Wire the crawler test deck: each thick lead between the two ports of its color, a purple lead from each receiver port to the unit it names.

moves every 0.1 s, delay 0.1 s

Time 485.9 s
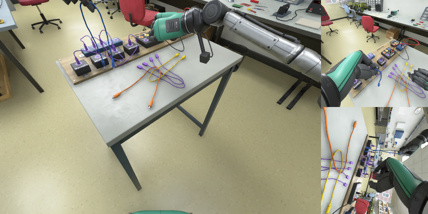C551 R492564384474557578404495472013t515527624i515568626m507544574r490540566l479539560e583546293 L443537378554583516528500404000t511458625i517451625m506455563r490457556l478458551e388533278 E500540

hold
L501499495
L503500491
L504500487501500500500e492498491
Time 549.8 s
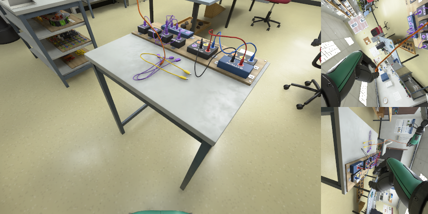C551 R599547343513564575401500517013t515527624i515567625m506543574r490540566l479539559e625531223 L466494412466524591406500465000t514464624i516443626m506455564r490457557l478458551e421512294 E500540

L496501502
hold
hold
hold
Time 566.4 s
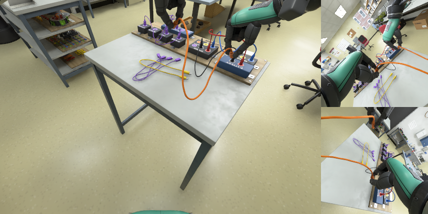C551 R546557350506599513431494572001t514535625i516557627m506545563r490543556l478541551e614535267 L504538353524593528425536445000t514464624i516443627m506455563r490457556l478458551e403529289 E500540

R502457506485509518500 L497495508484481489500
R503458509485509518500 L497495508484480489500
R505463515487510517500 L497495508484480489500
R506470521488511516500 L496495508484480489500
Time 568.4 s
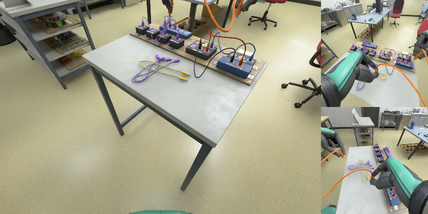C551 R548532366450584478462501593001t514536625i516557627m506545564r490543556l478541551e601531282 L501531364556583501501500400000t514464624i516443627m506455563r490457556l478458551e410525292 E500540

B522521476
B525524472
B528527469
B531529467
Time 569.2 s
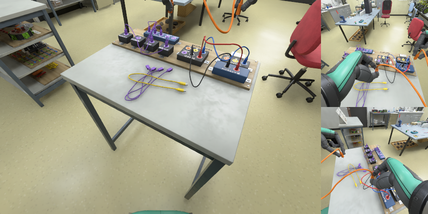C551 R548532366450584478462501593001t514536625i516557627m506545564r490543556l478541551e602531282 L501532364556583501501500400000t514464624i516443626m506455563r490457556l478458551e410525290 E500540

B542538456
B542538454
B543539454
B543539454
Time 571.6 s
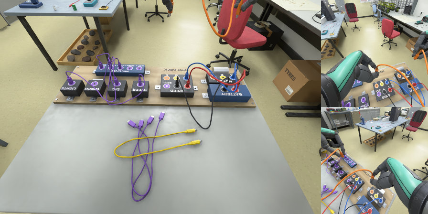C551 R548532366450584478462501593001t514536625i516557627m506545564r490543556l478541551e601531282 L501532364556583501501500400000t514464624i516443626m506455563r490457556l478458551e409525293 E500540

hold
hold
hold
hold
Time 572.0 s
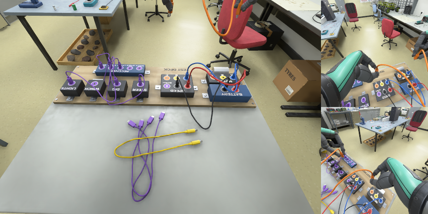C551 R548532366450584478462501593001t514536625i516557627m506545564r490543556l478541551e601531282 L501532364556583501501500400000t514464624i516443626m506455563r490457556l478458551e410525293 E500540

hold
R500506500 L500506500
R500514500 L500514500
R500524500500498500500 L500525500500501500500
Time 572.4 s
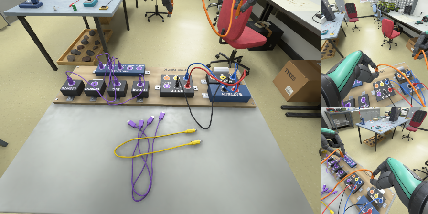C551 R548533367450584478462501593001t514536625i516557627m506545564r490543556l478541551e601531282 L501533364556583501501500400000t514464624i516443626m506455563r490457556l478458551e410526293 E500540

R499530500501497501500 L500532501500502499500
R499540501502495502500 L500542501499504499500
R499548501503493502500 L499549502499505499500e491523496
R500555501503491502500 L499556501499506498500e491525495
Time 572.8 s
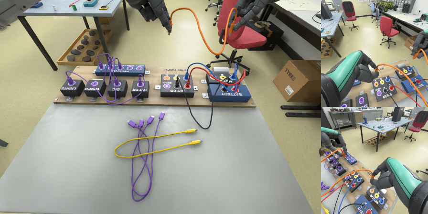C551 R547547367449583477457499590001t514536625i516557627m506545564r490543556l478541551e603537280 L501547364557582498497500400000t514464624i516443626m506455563r490457556l478458551e407532292 E500540

R500557501503490503500 L499558501499506498500e493527494
R500554501502492503500 L499556501499505498500e496526495
R499549501502494502500t501512496i502487496m500500499 L500550501499504499500t502488497
R500541500t501514495i502486495 L499542501t502489497i502510497
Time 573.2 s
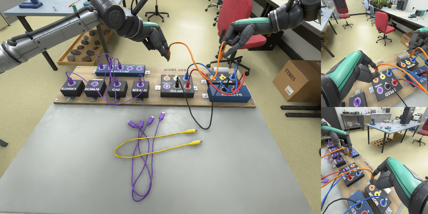C551 R547569367449582474447494585000t514536625i516557627m506545564r490543556l478541551e603547279 L501570364558581493489498401000t514464624i516443626m506455563r490457556l478458551e404542290 E500540

R499532500t501512496i502488496 L500533500
R500522500t502510497i502490497 L500523500i501510497
R500515500 L500516500
R500507500 L499508500
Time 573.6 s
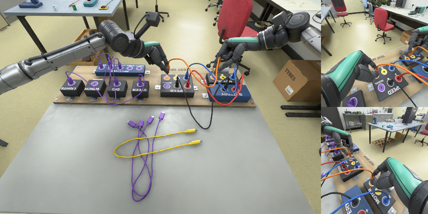C551 R547580367449582474446493584000t513536624i516557627m506545563r490543556l478541551e601553278 L500581364558581491488498401000t514464625i517442626m506455563r490457556l478458551e404549289 E500540

hold
Rt503510497i502488496r500500501
hold
hold
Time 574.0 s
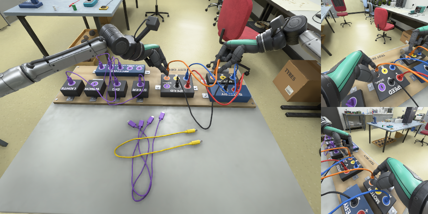C551 R547582367449582474446493584000t513536625i517557627m506545563r490543556l478541551e601554278 L500584364558581491488498401000t514464625i516442626m506455563r490457556l478458551e404550288 E500540

hold
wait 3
R500501500498500498500 L499501499502500497500
R500503500496500497500 L498503498503500494500
R499504501495500497500 L497505498503500495500
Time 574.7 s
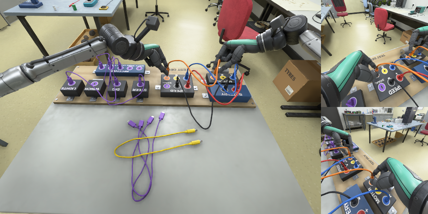C551 R547583367450582473446494584001t514535625i517557627m506545563r490543557l479541551e601553278 L500584364559580492488499401000t514464625i516442626m506455563r490457556l478458551e404550288 E500540

R499504501496500497500 L499505498
R499504500e499495503 L500504500
R500504500499500499500e500497501 L500504500
R501504500
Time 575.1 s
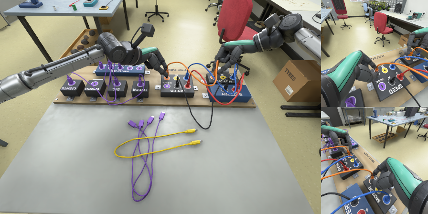C551 R547584367453583469445501584001t514535625i517557627m506545563r490543557l479541551e600552280 L500585364563578494488502401000t514464625i516442626m506455563r490457556l478458551e402553286 E500540

R500505500
L500501500
Rt502511497i501488496
Rt502513496i501486495r500500499
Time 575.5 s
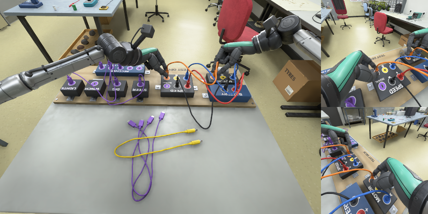C551 R547586367453583469446501584001t514535625i517556627m506545563r490543557l479541551e599552281 L500586364563578494488502401000t514464625i516442626m506455563r490457556l478458551e402553286 E500540

Rt502515495i501484494 Lt501488496i502512496
Rt502516495i502483494 Lt501486495i502514495
R500502499t503519493i503480492 L500501500t501484494i503517494
R500503499t503520493i504479492 L501503500t501482493i503518493m500500499
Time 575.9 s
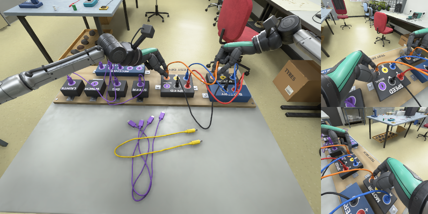C551 R547586367453583469446501584000t513535625i516556626m506545563r490543556l479541551e599552281 L500586364563578494488502401000t514464624i516442626m506455563r490457556l478458551e402553286 E500540

R500505499l500501500 L501504500t502481493i504520493
R500506499 L501504500
R500506499 L501504500
R500507500 L501504501
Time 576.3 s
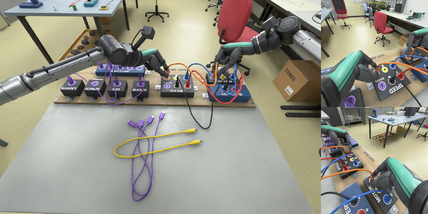C551 R547586367453583469446501584000t513535625i516556626m506545563r490543556l478542551e600552281 L500587364563578494488502401000t514463624i521443627m506455563r490457556l478458551e402553287 E500540

hold
R501507500 L501504502
Lt503482493i497520491
hold
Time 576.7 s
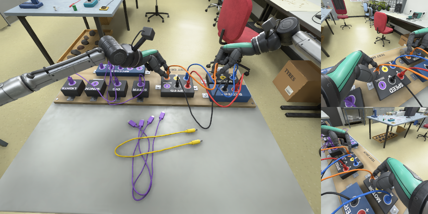C551 R547586368453583469446501584000t514535625i516556626m506545563r490543556l478542551e599553281 L500587364563578494488502401000t514463624i522444627m506455563r490457556l478458551e403553287 E500540

hold
Lt505482494i499520492
L501504501499502500500t505481493i499521491
R500507500t502521493i504478491 L500504501499506500500t506480493i499521491e500496501
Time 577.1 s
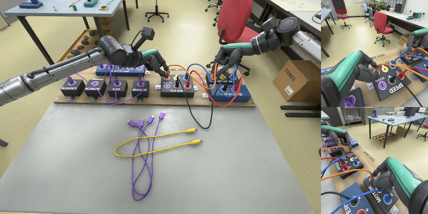C551 R547586368453583469446500584000t514535625i516556626m506545563r490543556l478542551e599553281 L500587364563578494488502401000t514463624i521443627m506455563r490457556l478458551e403553287 E500540

R500507500500498499500 L501503501500509500500i496522490
R500508500499495499500 L502503502500511500500i494523490
R501508500499497499500 L502504501500506500500t505481493i497523490
R500509500499504500500 L501505501500497500500i500522491
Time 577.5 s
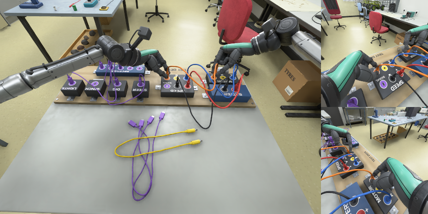C551 R547586368454583468443500582000t513535625i516555626m506545563r490543556l478542551e599553282 L500587364562577488478502402000t515462624i520443627m506455562r490457556l478458551e403552288 E500540

R501509499500506500500 L501506499t507480492i503521492
R500509499500502499500 L501506499499503501500
R500509500499499499500 L501506500499507501500
Rt503522492 L502504500499506500500t502480492i500523490
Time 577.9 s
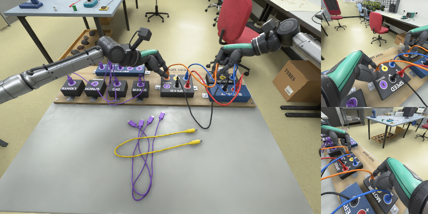C551 R547587368452583470447500585000t514535625i516555626m506545563r490543556l478542551e600553281 L499588364562578489479503402000t518463624i519442627m506455562r490457556l478458551e403553287 E500540

hold
hold
hold
hold
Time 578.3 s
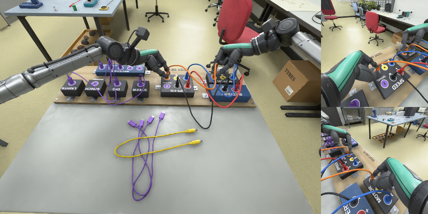C551 R547587368453583469446500584000t514535625i516555626m506545563r490543556l478542551e599553281 L499588364562577486475503403000t518463624i522443627m506455562r490457556l478458551e404553288 E500540

hold
R501506499t501513497i502488496 L502503500t502489497i498514495
R501504499t500501500i500499500 L501502500t500499500i499501500
R501502500t500499500i500501500 L500501500t500501500i500499500
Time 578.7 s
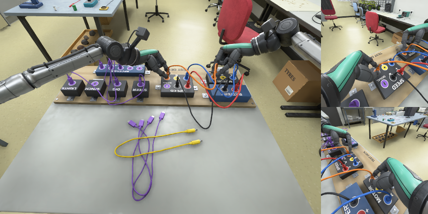C551 R547587368453583469446501584000t514535625i516555626m506545563r490543556l478542551e599553281 L499588364562577486475503403000t518463624i521443627m506455562r490457556l478458551e404553288 E500540

R500501500t500498500i500501500 Lt500501500i501499500
Rt500498499i500501499 Lt500502499i501499499
R500499499501499499500t500498499i500502499 L501499499501500502500t500502499i501498499
R499496499505499493500t501493499i499509499m500500502r500498502l500499501 L503496499502500510500t499507500i499493499m500501504r500500503l501502502
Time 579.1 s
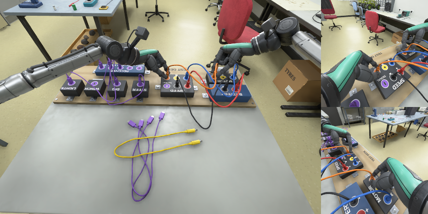C551 R547587367453583469446501584004t514532625i516557627m506545563r490543556l478542551e599553280 L499588364562577485474502403002t518465625i522440627m506455562r490457556l478458551e403553287 E500540

R498494498509500486500t501495500i499509499m500498506r500499504l501498505 L505493499504500518500t498506500i495494499m500501506r500501504l501503503e511478512
R497492497511500483500t501499500i499505500m500499504r500497505l500498504 L507490499506500523500t498503500i495497499m500500506r500502507l500501504e516473515
R498493497511500482500m500499507r500499506l501498504 L507491499506499524500i496501499m500500506l500501503e519474514
R497493497512500482500t500503500i500498500l500499504 L507491499506499524500t499499500i498502500m500500506r500499503
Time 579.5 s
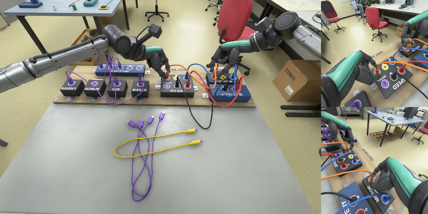C551 R547585367467591477446501584012t515527625i515566625m507544568r490541560l478540554e602550278 L500587364545589489474501404011t516471624i518434626m506456568r490459560l479461554e407546291 E500540

R496493498512500482500m500500505r500501503l501499504 L506492499506499524500m500501504r500500502l500500502
R496495497512500482500t500501500r500500502l500500502 L507493499506500525500i499501500m500500502r500500502l500500502
R496495497511500483500m500500502r500500502l500500502 L507493499506500523500m500500501
R498496498507500489500 L505495499504500515500r500501501l501500502
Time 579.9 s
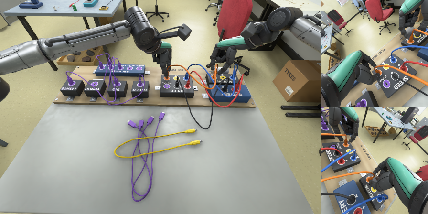C551 R546583367490599493446501584009t515530624i515564625m507543573r490541565l479539559e605547276 L501584364513599496474500403009t515470624i516436626m506457573r490459564l478461557e416538296 E500540

Lr500501501
R500500500500500499500 L499501500l500500502
L499501500500500500500l500500501
hold
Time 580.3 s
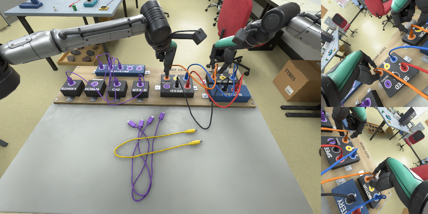C551 R546582367500600500446500584008t515530624i515564625m507543574r490540566l478539560e606546276 L502583364500600500474500403009t515470624i516436625m506456574r490460566l479461559e421535298 E500540

Rt500505500i500495500 Lt500496500i500505500
R500501500 L498499500
R500502500t500505500i501495500 Lt500496500i500505500
Rt500505500i501495500 Lt500496500i501505500
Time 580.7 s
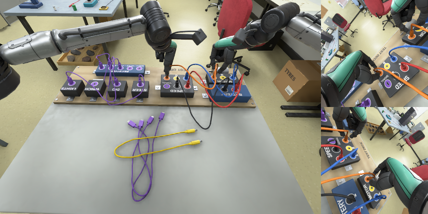C551 R546583367500600500446501584003t515533625i515560626m507543574r490540566l478539560e606546276 L502583364500600500474500403004t515467624i516440626m506456574r490460566l479461559e421535298 E500540

Rt500505500i501495500 Li501505500
Rt500505500i500495500 Lt500496500i501506500
R500502500t500500499i500494500 L500502499t500501500i501505500
R500505500t500508497i501492497l501500499 L500505500t500494499i501507498
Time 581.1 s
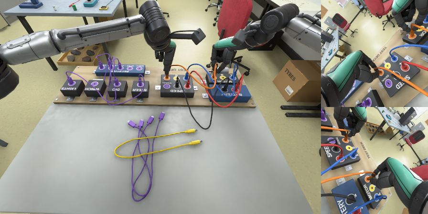C551 R546583367500600500446501584000t515538625i516556626m507543574r490540566l478539560e606546276 L502583364500600500474500403000t515464624i516445626m506456574r490460566l479461559e421535298 E500540

R500507500t501515495i502485494m500500497r500500497l501500497 L500507500t501485495i502515494m500500497r500500497l500500498
Rt502522492i504480491 Lt502478492i503521490l501500497
Rt503523492i504479491m500500497r500500497l501500497 Lm500500497r500500497
Rm500500497r500500497l501500497 Lm500500497r500500497l501499497
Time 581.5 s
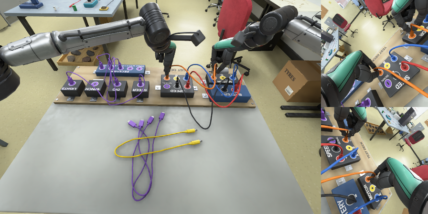C551 R546584367500600500446500584000t515539624i516554626m507543572r490540564l479539557e606546277 L502584364500600500474500403000t515463624i517447626m506456572r490460564l479461558e421535298 E500540

Rm500500497r500500497 Lm500500497r500500497
Rm500500497r500500497l500500498 Lm500500497r500500497l500500498
R501507500m500500497r500500497l500500498 L499505500m500500497r500500497l500500498
R501509501 L499506501
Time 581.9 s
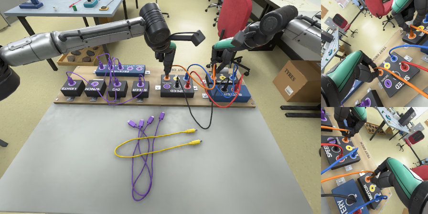C551 R546584367500600500446500584000t515540624i516554626m507543568r490540560l479539554e606546277 L502584364500600500474500403000t514463624i518448626m506456568r491460560l479460555e421535298 E500540

R502511501m500500497r500501498l500501498 L498508501m500500497r500499498l500499498
R502514501 L498509501
R501515500 L498510502
R501517499t506515494i503485493m500501498r499501499l500501499 L499510501m500499498r499499499l500499499
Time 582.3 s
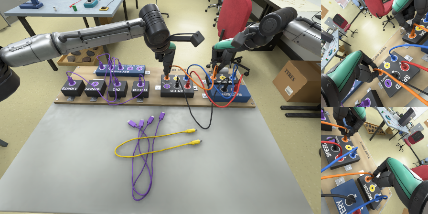C551 R547584368500600501446499584000t511545623i517549624m507543565r491541558l479540552e606547277 L501584364500600501474501403000t513462624i519449625m506456565r491459558l479459552e421536298 E500540

R500514499t506511496i502488495e501500499 L499511501
R500503501t507512495i503487494r499501499l500501500 L498512500
R499497501t507514495i503486494r500501499l500501500 L498514500r500499499
R499492501t507515494i501484493 L498516500
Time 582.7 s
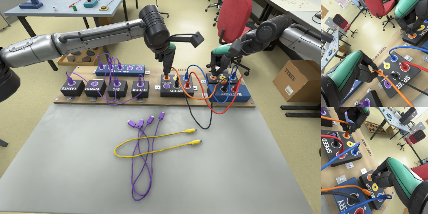C551 R547589367500600500446500584000t510545623i519549625m507544563r490542557l478541551e606547276 L501585365500600501474501403000t512462624i519449625m506455563r490459557l478459551e421536298 E500540

R500490502 L498516501
R500493502
Rt508511496i502488494r500501499 L497513501
Rt508504499i501495498m500501498r500501498l500501498 L497508501e499498500
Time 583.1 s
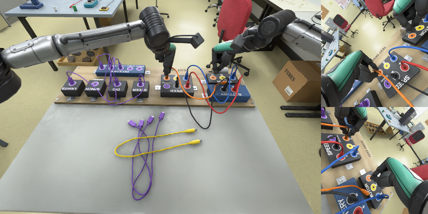C551 R547585367500600500446500584000t508550621i518544623m507545563r490542556l478542551e606546277 L502585365501600501474501403000t512462624i519450625m506455563r490458556l478458551e421536298 E500540

Rt507496502i500504502 L498504501
R500501502t506496502m500500501r500500501l500500501
Ri500503501m500499504r500499503l501499503
Rt505497501i500504501m500499506r500498505l501498504
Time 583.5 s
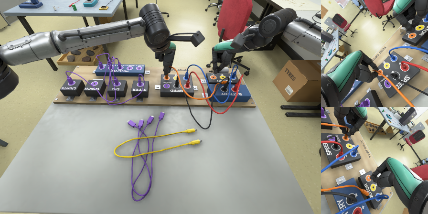C551 R547585367500600500446501584000t508547622i518546624m507545562r490543555l478542550e606546276 L502584364500600500474500403000t512462624i519450625m506455563r490458556l478458551e421535298 E500540

Rt505496502i500505502m500499506r500498506l501498505
Rt505497501m500499506r500499505l501498505
Ri501505502m500499505r500499504
R499501501r500500503l500500502
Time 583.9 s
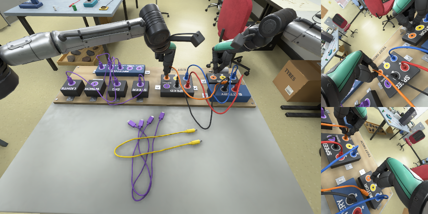C551 R547585367500600500446500584000t508546622i519546624m507544568r490541561l479540555e606546276 L502585364500600500474500403000t512462624i519450625m506455563r490458556l478458551e421535298 E500540

R499502501t504498501l500500501
Ri500503501
Ri500503501r500500499
Rt503499501i501503501m500500499l500500499
